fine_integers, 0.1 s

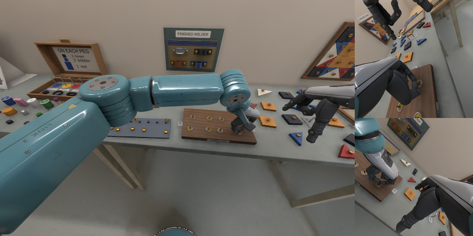R 468 -311 131, 0 0 -100, 100 0 0, 72, tips 15 -12 123, 16 105 124, 6 44 75. L 509 -198 29, 0 0 -100, -49 87 0, 0, tips 18 -38 106, 19 -52 108, 7 -44 67. Base. Head 5 46. Camera 208 8 378, 70 7 -72, 9 -100 0
46812,-31123,13142,-22207,-22219,9,7196,1516,-1229,12299,1574,10545,12385,614,4390,7452,50855,-19825,2862,-7974,30341,-38,0,1770,-3773,10617,1912,-5184,10760,672,-4352,6732,0,0,0,937,7980

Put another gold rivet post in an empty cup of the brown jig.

46801,-31129,13154,-22208,-22224,13,7181,1500,-1198,12309,1584,10561,12424,612,4388,7440,50858,-19839,2517,-7975,30341,-41,4,1770,-3773,10617,1912,-5184,10760,668,-4350,6741,11,0,0,933,7981
